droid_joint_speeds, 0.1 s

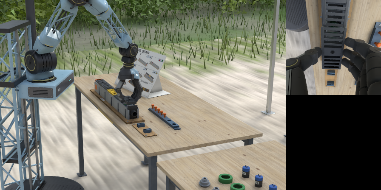R joints 35 35 56 130 -48 40 24, 531 100 120, -1 0 -100, 85 53 -1, 51, tips 0 -40 176, 30 34 178, 0 34 178, -30 33 178. Torso joints 502. Base. Camera 989 -2410 925, -14 94 -30, 99 15 0

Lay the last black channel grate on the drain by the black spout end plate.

[-0.09, 0.04, -0.08, -0.03, -0.04, 0.04, 0.04, 0.76, 0.000, 0.000, 0.000, 0.000, 0.000, 0.000, 0.000, 0.000, 0.000, 0.000, 0.000, 0.000, 0.000, 0.000, 0.000, 0.00]
